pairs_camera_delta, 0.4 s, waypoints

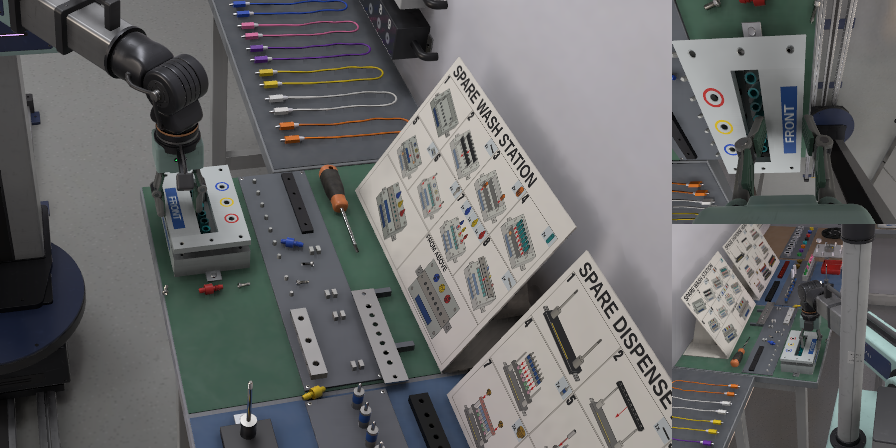R -250 -33 1618, -8 74 66, -96 12 -25, 45. Base. Camera 1137, 9 -74 -66

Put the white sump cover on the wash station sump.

position x=-1 y=+7 z=+6 rotation rx=+0.0 ry=+0.1 rz=-0.1 grip=-9 | base forward=+0 left=+0 turn_left=+0.0
